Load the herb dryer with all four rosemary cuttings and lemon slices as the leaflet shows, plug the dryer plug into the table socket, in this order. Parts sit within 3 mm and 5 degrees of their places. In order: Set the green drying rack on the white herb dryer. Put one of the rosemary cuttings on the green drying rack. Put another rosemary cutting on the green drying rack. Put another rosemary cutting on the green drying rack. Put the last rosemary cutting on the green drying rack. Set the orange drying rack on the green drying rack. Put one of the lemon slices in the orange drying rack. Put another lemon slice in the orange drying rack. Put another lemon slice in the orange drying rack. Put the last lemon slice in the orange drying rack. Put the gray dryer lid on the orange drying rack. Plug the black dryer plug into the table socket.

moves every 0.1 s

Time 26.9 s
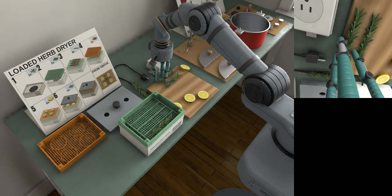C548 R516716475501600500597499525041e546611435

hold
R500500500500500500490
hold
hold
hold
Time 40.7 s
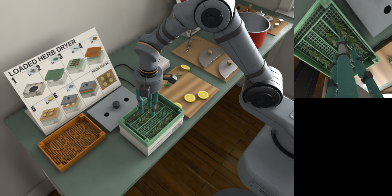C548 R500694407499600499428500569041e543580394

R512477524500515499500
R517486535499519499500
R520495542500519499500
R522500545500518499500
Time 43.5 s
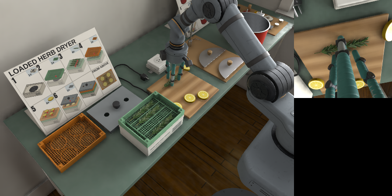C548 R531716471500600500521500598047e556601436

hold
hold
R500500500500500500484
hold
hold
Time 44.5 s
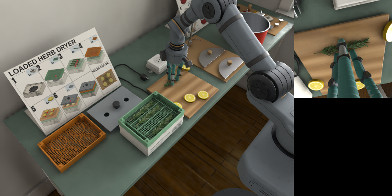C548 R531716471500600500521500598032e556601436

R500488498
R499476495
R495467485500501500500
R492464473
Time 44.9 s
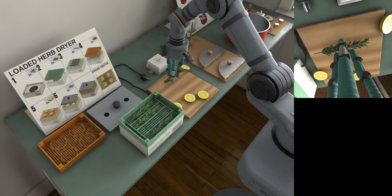C548 R530705467500600500522500598032e557594432

R489462467
R489463464
R489467461
R488473457
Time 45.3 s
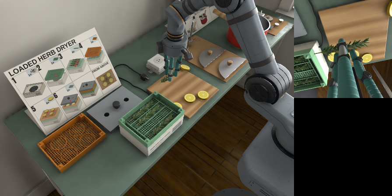C548 R525690451499600501522499598032e558581417

R485482453
R485491450499501499500
R485497449
R485499449
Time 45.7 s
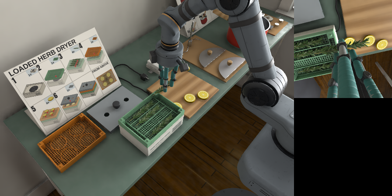C548 R518686429500600501523499597032e556575403

R484500449
R484501450
R485502451
R486504454
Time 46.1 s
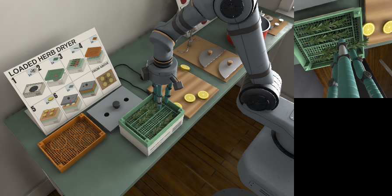C548 R511686407500600501523499597032e552572390

R489508465
R493510478
R497507490499501500500
hold
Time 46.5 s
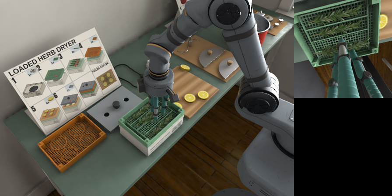C548 R509690399501600500524500597032e548573385

hold
hold
R500508500500499500500
R500515501500498500500
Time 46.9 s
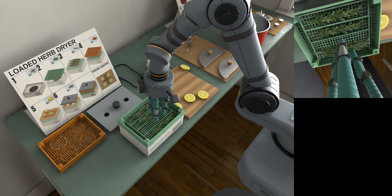C548 R509692399501600500523500597032e547573385

R500517500
R500515500
R500512500
R500508500
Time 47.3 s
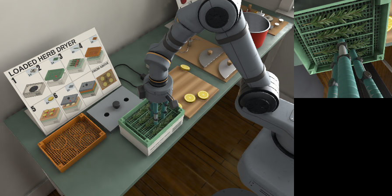C548 R509698399501600500522500598032e543576387

R500504500
hold
hold
R500500500500500500504
hold
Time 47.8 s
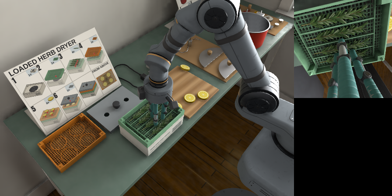C548 R509699399500600500522500598033e542577387

hold
hold
hold
hold
R500489500500500501494
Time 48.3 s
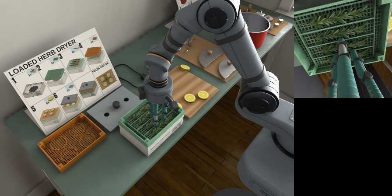C548 R509698399500600500522500598036e542577387

R498478499
R488474495498500502500
R474477489496500503500
R461486485496500503500
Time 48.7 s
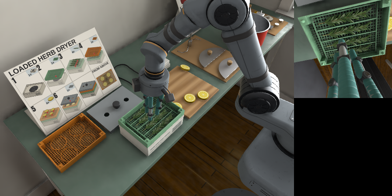C548 R501688396496600497522504597030e546574385

R454495482496500503500
R451500481496501503500
R451501482496500504500
R452502482496500504500
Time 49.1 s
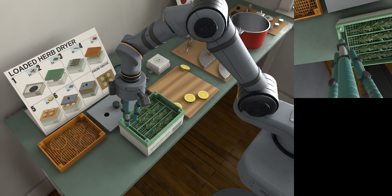C548 R482687389493599492522510597030e535580383

R452504482496500505500
R452509482496500505500
R454515483496501505500
R456521483496501505500
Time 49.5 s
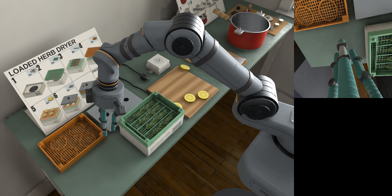C548 R460692380487598485522517596030e523591380

R457525485496500505500
R459527486497500505500
R461526486497501505500
R468521489497501504500
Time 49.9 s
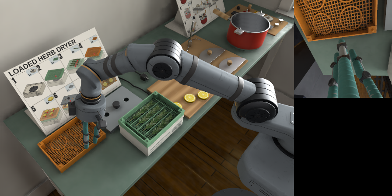C548 R443703374483596480521523595030e511608378

R477516492498500504500
R487508497
hold
R499500501
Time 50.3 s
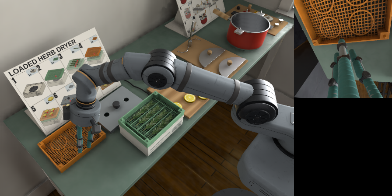C548 R439706372480596479521525595030e508616377

hold
hold
hold
R500509501
R500519502
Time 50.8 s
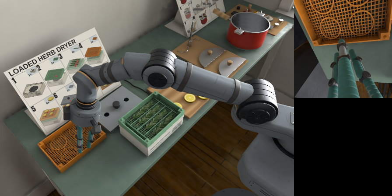C548 R439708372480596479521525595030e508616377

R499521502
R499517501
R500513500
R500510500
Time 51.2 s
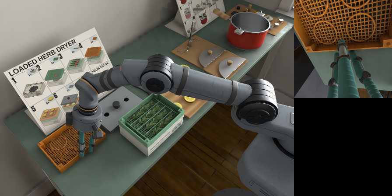C548 R439716373480596479521525595030e507622378

hold
R500501500
hold
hold
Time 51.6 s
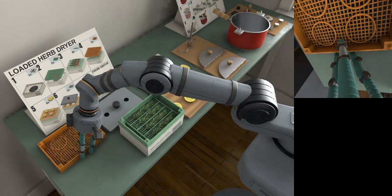C548 R439717373480596479521525595030e507622378

R500500500500501500470
hold
R500500500500500500500
hold
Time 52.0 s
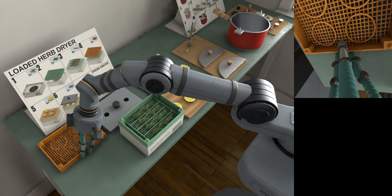C548 R439717373480596479521525594018e507622378

hold
hold
hold
hold
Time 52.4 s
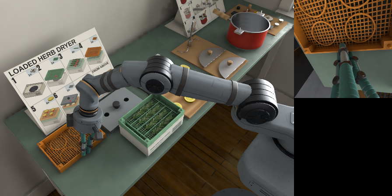C548 R439717373480596479521525594009e507622378

hold
hold
R500487500
R501473500
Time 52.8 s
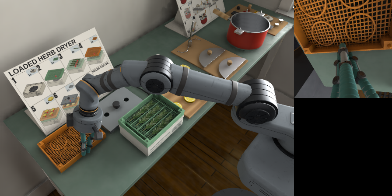C548 R438715373480596479521525594009e507621378

R506459501
R513452502
R524452504
R534457507
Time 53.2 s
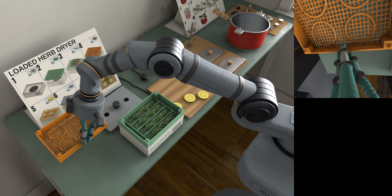C548 R444696374479596479521525594009e514604378

R540461508
R543464508
R546471508
R550479509
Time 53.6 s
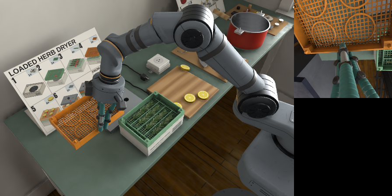C548 R462681377479595479521525594009e530584381

R553488511
R555495512
R555499511
R555500510
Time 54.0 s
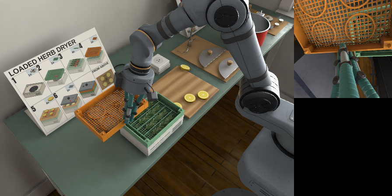C548 R485677382479595479521525594009e548573384

R556500511
R555502511
R552508511
R547515509
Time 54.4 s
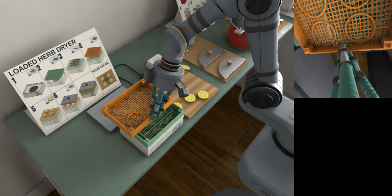C548 R508679387479595479521525594009e565567387

R534520506
R520519504
R509512502
R503504501
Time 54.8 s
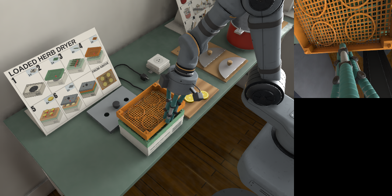C548 R519686389480596479521526594009e567568390

hold
hold
R500505501
R501510502501500501500
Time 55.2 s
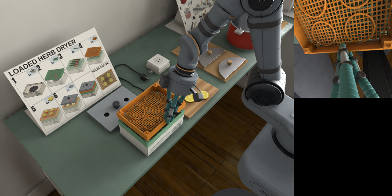C548 R519687389480596479521525594009e566568391

R501510502
R501508501
R501507500
R500506500
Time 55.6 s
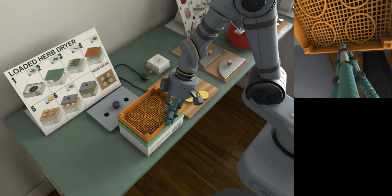C548 R519691389480596479521525595009e563569393

R500504500
R500501500
hold
hold
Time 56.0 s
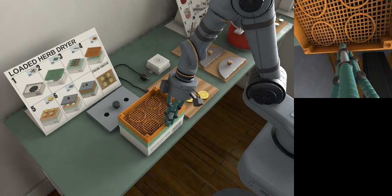C548 R519692389480596480521525595009e562570393

R500500500500500500517
hold
hold
hold
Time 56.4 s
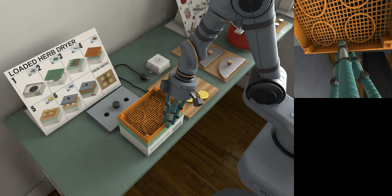C548 R519692389480596479521525595026e562570393

hold
hold
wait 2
R499488500500500500538
R501476502
